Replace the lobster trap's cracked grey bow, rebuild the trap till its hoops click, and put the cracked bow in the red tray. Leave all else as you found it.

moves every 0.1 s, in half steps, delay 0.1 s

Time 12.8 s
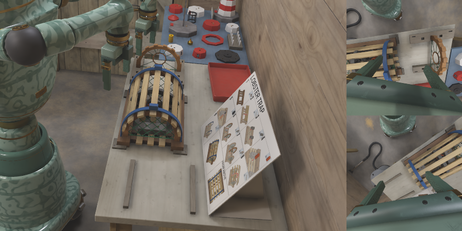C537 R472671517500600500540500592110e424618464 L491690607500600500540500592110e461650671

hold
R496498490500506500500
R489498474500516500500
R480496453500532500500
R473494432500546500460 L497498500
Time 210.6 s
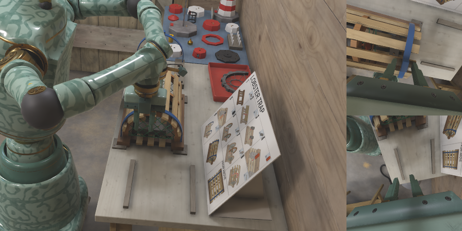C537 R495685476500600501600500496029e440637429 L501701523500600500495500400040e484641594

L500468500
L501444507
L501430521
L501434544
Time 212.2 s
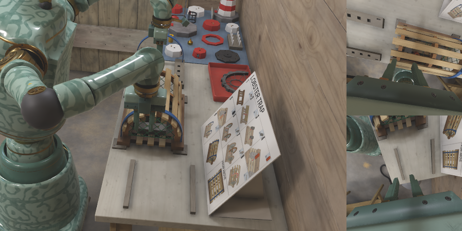C537 R495685476500600501600500496029e440637429 L504686586500600499495499400040e477631651

L505502612
L505502612
L503500613
L502500612
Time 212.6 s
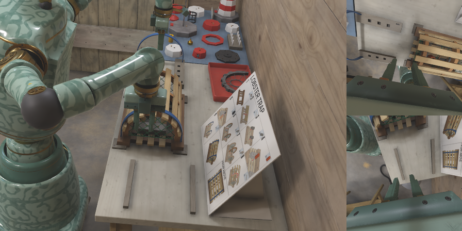C537 R495685476500600501600500496029e440637429 L506686609500600499495499400040e466633668

L502500612
L503502613
L505500612
L505500612
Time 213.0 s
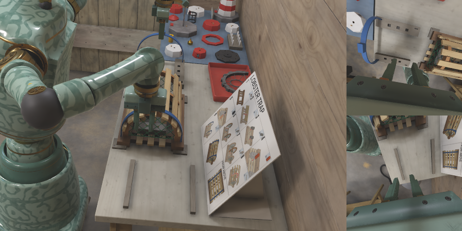C537 R495685476500600501600500496029e440637429 L506686632500600499495499400040e454637680

L503500613
L504504610
L504514602
L503524584
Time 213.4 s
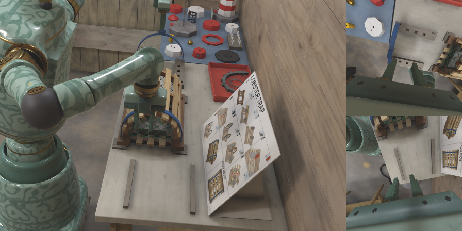C537 R495685476500600501600500496029e440637429 L507687654501600499495499400040e444641686

L502536551
L500536523
L498522507
hold
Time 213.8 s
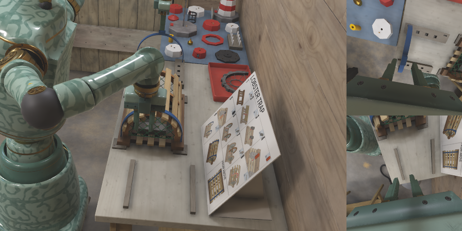C537 R495685476500600501600500496029e440637429 L508693664500600499495499400040e440645689

hold
L499514499
L500530500
L500536500
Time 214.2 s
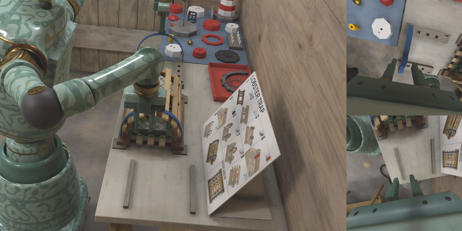C537 R495685476500600501600500496029e440637429 L508696664500600500495500400040e440645689

L499532501
L497518500
L500506500
L500500500
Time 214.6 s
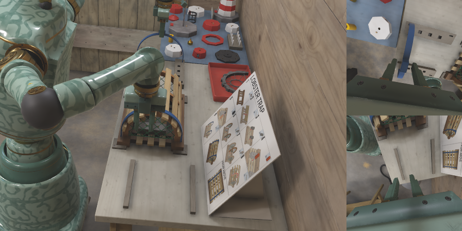C537 R495685476500600501600500496029e440637429 L508701664500600500495500400040e440648689

L500500500501500501460
hold
hold
L497498500
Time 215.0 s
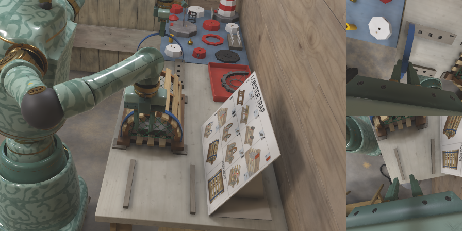C537 R495685476500600501600500496029e440637429 L508701664500600500495500400015e440647689

hold
hold
hold
L500478500
L500454500e499480496
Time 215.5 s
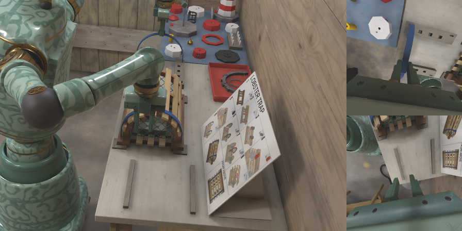C537 R495685476500600501600500496029e440637429 L508701664500600500495500400015e440647689

L499428499e500470494
L499414493e503466492
L499420465500500500500e510464487
L497438433
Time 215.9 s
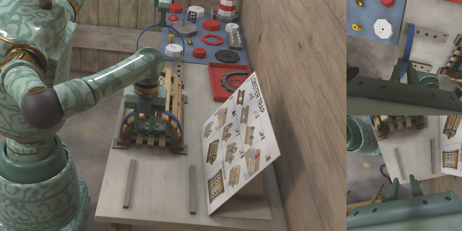C537 R495685476500600501600500496029e440637429 L508688663500600500495500400015e440642688

L495464408
L495486394
L494498390
L494500390
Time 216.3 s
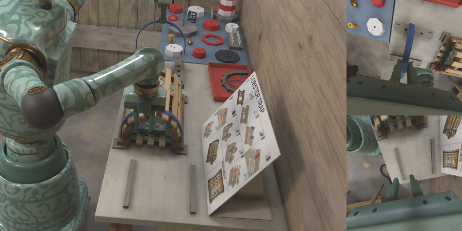C537 R495685476500600501600500496029e440637429 L507680646500600501495501400015e447636684

L494498390
L495498388
L495500388
L495500388e553482443
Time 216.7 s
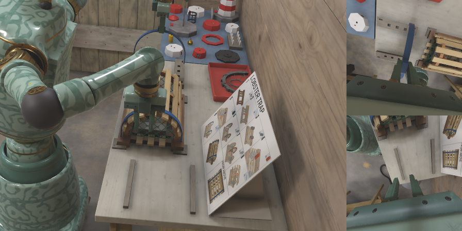C537 R495685476500600501600500496029e440637429 L506680623500600501495501400015e457633675

L495498388
L494502390
L494516398
L496534412
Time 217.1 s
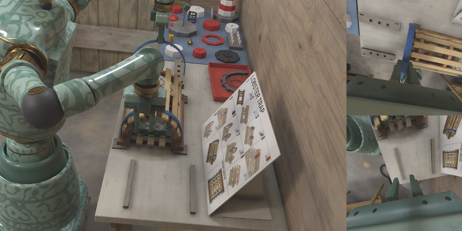C537 R495685476500600501600500496029e440637429 L505680600499600501495501400015e469629662

L498554446
L499566479
L499558499
L499540501
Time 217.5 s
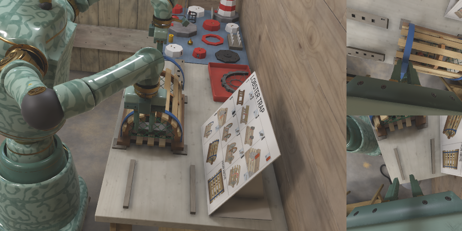C537 R495685476500600501600500496029e440637429 L504690588499600501495501400015e476634654

L500520500499500499500
hold
hold
hold
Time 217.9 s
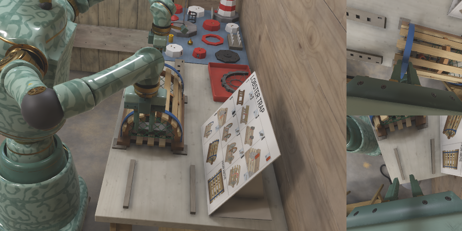C537 R495685476500600501600500496029e440637429 L504695588500600500495500400015e477638655

L499502501
L500506500
L500510500
L500510500
L500510500
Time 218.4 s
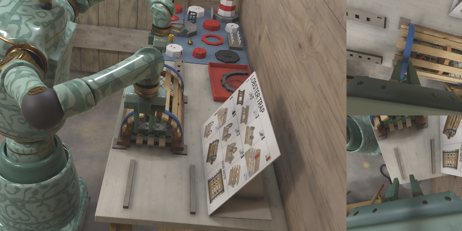C537 R495685476500600501600500496029e440637429 L505697588500600500495500400015e477638655

L499510501
L499510501
L499508501
L500508500
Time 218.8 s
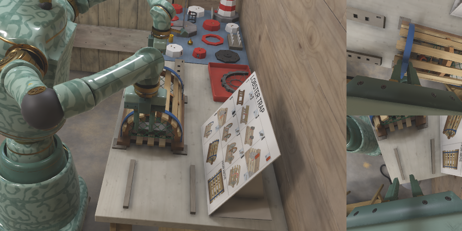C537 R495685476500600501600500496029e440637429 L505699588500600500495500400015e477639655

L500506500
hold
hold
L497504500
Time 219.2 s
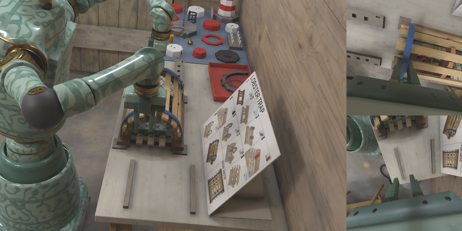C537 R495685476500600501600500496029e440637429 L505700588500600500495500400015e477640655

L497512500
L500514500
L500514500
L500516500
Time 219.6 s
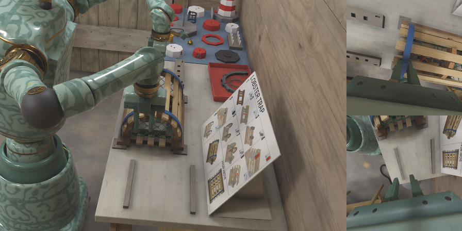C537 R495685476500600501600500496029e440637429 L504701588500600500495500400015e478641655

hold
L499508501
L499504501
L499498501
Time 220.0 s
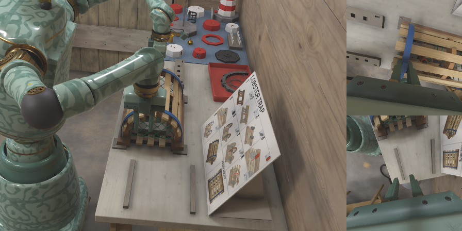C537 R495685476500600501600500496029e440637429 L505701588500600500495500400015e478641655

L499494501
hold
hold
L499498501
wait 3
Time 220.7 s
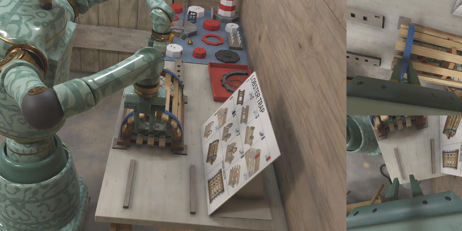C537 R495685476500600501600500496029e440637429 L505701588500600500495500400015e478641655

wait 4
L499498501500500500525
hold
hold
hold
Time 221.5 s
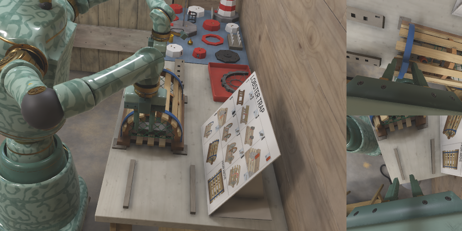C537 R495685476500600501600500496029e440637429 L505701588500600500495500400040e477641655

L499494499
L499472499
L497444503501500501500
L494422511
L488414525
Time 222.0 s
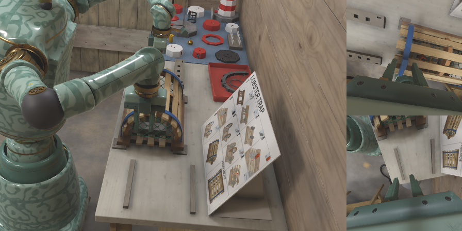C537 R495685476500600501600500496029e440637429 L505696588500600500495500400040e477638655

L476420550
L468434567
L470454564
L478470546
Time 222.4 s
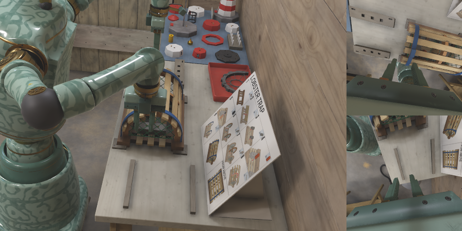C537 R495685476500600501600500496029e440637429 L500680597500600500495500400040e469630662

L488486522
hold
hold
L500498500
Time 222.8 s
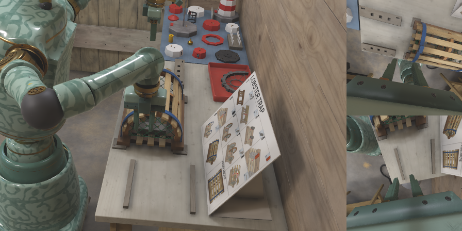C537 R495685476500600501600500496029e440637429 L498676603500600500495500400040e464629667

hold
hold
hold
hold
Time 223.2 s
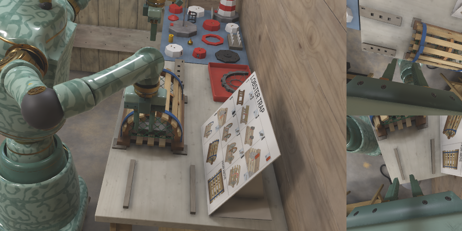C537 R495685476500600501600500496029e440637429 L498676603499600500495500400040e464629667

hold
hold
hold
hold
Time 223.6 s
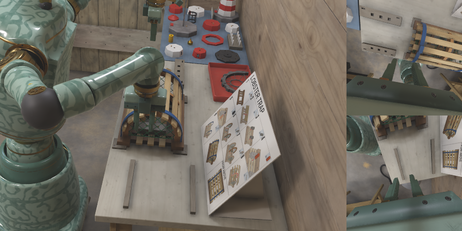C537 R495685476500600501600500496029e440637429 L498676603499600500495500400040e464629667

hold
hold
hold
hold
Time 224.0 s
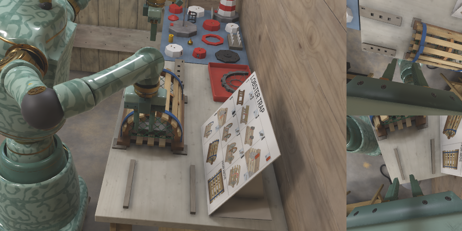C537 R495685476500600501600500496029e440637429 L498676603499600500495500400040e464629667

done
